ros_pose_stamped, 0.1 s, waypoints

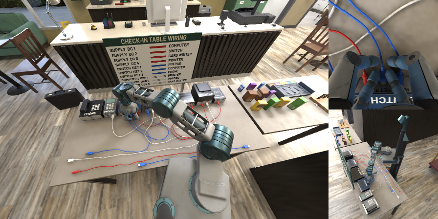R 362 525 40, 1 0 -100, 36 93 1, 26, tips 0 -25 158, 25 0 157, 0 20 159, -22 0 160. Base. Head 16 54. Camera 10 183 720, 57 16 -81, 27 -96 0
pose: {position: {x: 0.3617, y: 0.5246, z: 0.0397}, orientation: {x: 0.183, y: 0.983, z: 0.003, w: 0.003}}
gripper: {position: 0.0257}
thumb: {thumb_x: 0.0000, thumb_y: -0.0252, thumb_z: 0.1576}
index: {index_x: 0.0249, index_y: 0.0000, index_z: 0.1572}
middle: {middle_x: 0.0000, middle_y: 0.0195, middle_z: 0.1589}
ring: {ring_x: -0.0222, ring_y: 0.0000, ring_z: 0.1597}
base: {forward: 0.0000, left: 0.0000, turn_left: 0.000}
head: {pan: 0.279, tilt: 0.941}

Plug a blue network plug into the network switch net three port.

pose: {position: {x: 0.3627, y: 0.5253, z: 0.0390}, orientation: {x: 0.182, y: 0.982, z: 0.031, w: 0.046}}
gripper: {position: 0.0120}
thumb: {thumb_x: 0.0000, thumb_y: -0.0251, thumb_z: 0.1576}
index: {index_x: 0.0248, index_y: 0.0000, index_z: 0.1576}
middle: {middle_x: 0.0000, middle_y: 0.0091, middle_z: 0.1544}
ring: {ring_x: -0.0089, ring_y: 0.0000, ring_z: 0.1540}
base: {forward: 0.0001, left: 0.0000, turn_left: 0.000}
head: {pan: 0.271, tilt: 0.941}
